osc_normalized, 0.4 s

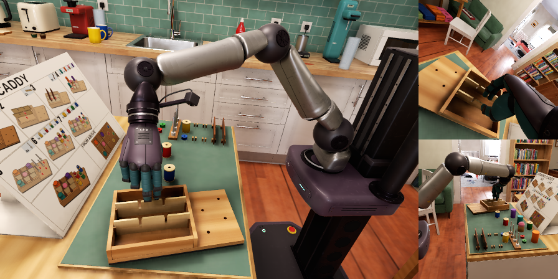R 597 238 945, 0 7 -100, -8 99 7, 15, tips 15 32 124, 24 62 125, 6 62 125, -10 41 65, -22 40 58. Base. Camera 551 626 1310, -13 -84 -52, -99 10 10

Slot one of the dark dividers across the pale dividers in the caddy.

[-0.167, -0.345, 0.107, -0.010, 0.018, -0.432, 0.68, 0.000, 0.000, 0.000, 0.000, 0.000, 0.000, 0.000, 0.000, 0.000, 0.000, -0.006, 0.005, 0.002, -0.007, 0.013, 0.000, 0.000, 0.000]
